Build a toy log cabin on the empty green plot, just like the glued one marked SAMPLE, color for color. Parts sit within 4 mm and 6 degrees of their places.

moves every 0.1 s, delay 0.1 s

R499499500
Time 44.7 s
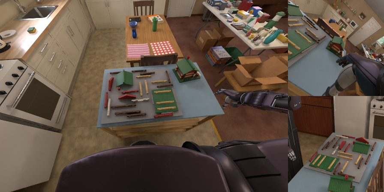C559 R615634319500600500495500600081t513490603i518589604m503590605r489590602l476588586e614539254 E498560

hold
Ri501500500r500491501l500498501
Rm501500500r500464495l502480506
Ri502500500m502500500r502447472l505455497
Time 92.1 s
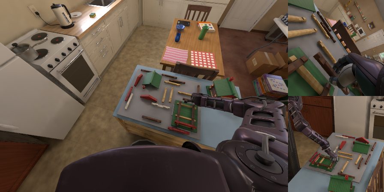C559 R595675337520598495526499597014t513526604i520552605m506552605r492534549l482533544e600580277 E498560

R473500453e509500483
R474502454500502501500e506502486
R477504459r499501499l500501500
R480507466499501500500
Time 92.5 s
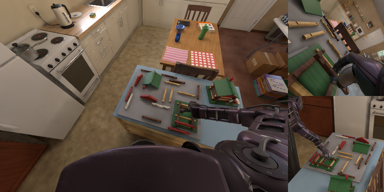C559 R585674318520598495528499596014t513526604i520552605m506552605r492535548l482534543e604580270 E498560

R486509477
R492510487
hold
R499502499
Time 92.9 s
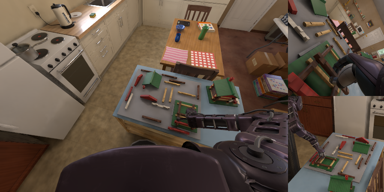C559 R579677308520598495529499596014t513526604i520552605m506552605r491535548l482535543e604583268 E498560

R499500500
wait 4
R499500501
hold
hold
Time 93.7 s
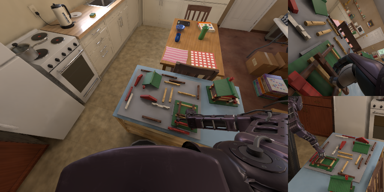C559 R579678308520598494529500596014t513526604i520552605m506552605r491535548l482535543e603584268 E498560

hold
R498504499503499497500
R498508498506498495500
R498509498505498496500
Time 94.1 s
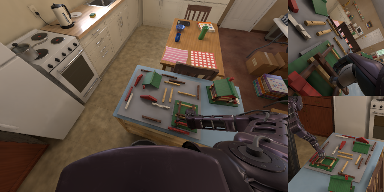C559 R579679308522597497528496596014t513526604i520552605m506552605r491535548l482535543e603584268 E498560

R499507499
R499505500500501499500
R499504500
hold
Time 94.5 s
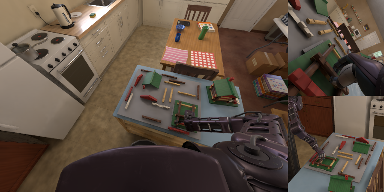C559 R579682308525597500528493596014t513526604i520552605m506552605r491535548l482535543e601588269 E498560

hold
hold
R499497500
R499494500
R499495500501500499500
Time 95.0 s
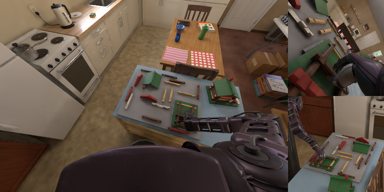C559 R579682308525597500528493596014t513526604i520552605m506552605r491535548l482535543e601588269 E498560

R500499500502500499500
R499502499
R499503499
R499503500500500499500
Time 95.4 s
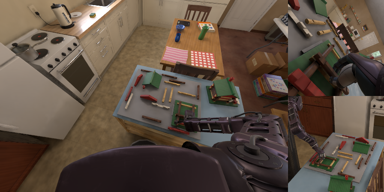C559 R579681308526597502528491596014t513526604i520552605m506552605r491535548l482535543e601588268 E498560

R499503501500501499500i500495499m499493497r500501499
R499502500
hold
hold
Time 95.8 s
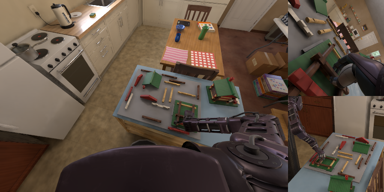C559 R579682308527596501529491595014t513526604i520552605m505552605r491536547l482535543e600589269 E498560

Rt500506499i499497500m500497499
Rt500499500i499500500m501500500
Rt500498500i500502500m500502500
Rt500496500i500504500m500504500
hold
Ri500504500m500504500r500499501l500500501
Rr500499504
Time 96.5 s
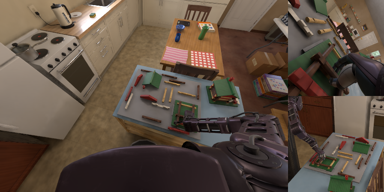C559 R579683308527596501529491595021t512522604i520556606m506556605r491536547l482535543e600589269 E498560

Rt500499500r500499503l500498504
R499495500r500499505l500499503
R499487500r500499504
R499476500r500499504l501499503
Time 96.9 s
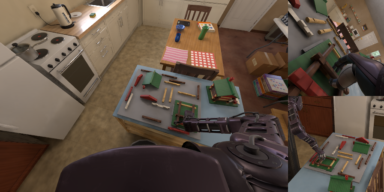C559 R579682308527596501529491595025t512521604i520558606m506558605r491535551l481534546e600589269 E498560

R500465500500501501500r500500502e514476496
R500456501500502502500r500500502
R501450502500504504500r500500501l500500501
R502446502500505505500
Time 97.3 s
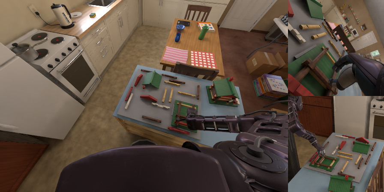C559 R579669308525597501530491595025t512521604i520558606m506558605r492534555l482533549e606581267 E498560

R503445502500506505500
R504446504500506505500
R505445506500506506500
R508446508500506506500
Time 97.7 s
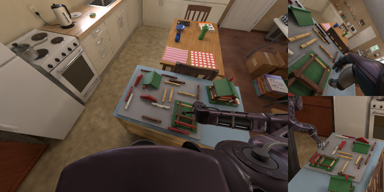C559 R581647309518598500538493592025t512521604i520558606m506558605r492534556l482533550e612567259 E498560

R511448510500506505500
R516452515501506505500
R523459522501506505500
R530472528501506505500
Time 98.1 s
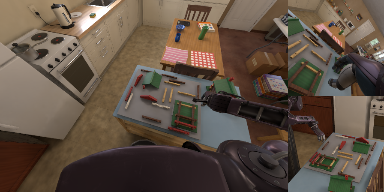C559 R585625314510599499546496589025t512521604i520558606m506558605r492534556l482533550e615556250 E498560

R536485534501506506500
R537495535501506505500
R534499532501505504500
R527500525501503502500
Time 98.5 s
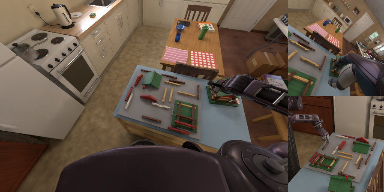C559 R599618326502600499554500584025t512521604i520558606m506558605r492534556l482533550e616554249 E498560

R518500518
R510500510
hold
hold
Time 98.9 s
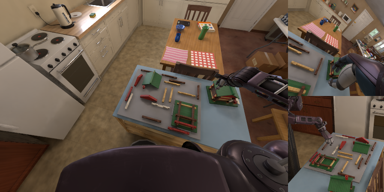C559 R607618334500600500556501583025t512521604i520558606m506558605r492534556l482533550e615555253 E498560

hold
hold
hold
B500500501
B500500510
